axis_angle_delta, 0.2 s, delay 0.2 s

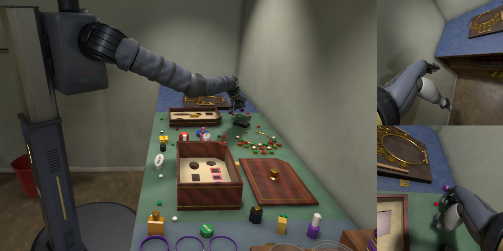R 741 -246 801, 5 1 -100, 96 27 5, 15, tips 17 26 107, 17 68 108, 6 44 74, -10 40 66, -21 39 59. L 397 414 1063, 0 0 -100, -100 0 0, 96, tips 15 12 123, 21 -106 124, 4 -106 125, -13 -107 122, -28 -104 102. Base. Camera -352 -1050 1290, 64 67 -39, 73 -68 2

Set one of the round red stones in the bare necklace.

right position: 1.3 1.1 -1.1; rotation: -0.07 -0.06 -1.00 2.9; gripper: 1.6; thumb: 0.1 0.0 0.0; index: 0.0 0.0 0.0; middle: 0.0 0.0 -0.1; ring: 0.0 0.0 0.0; little: 0.0 -0.1 0.0
left position: 0.0 0.0 0.0
base: 0.0 0.0 0.0
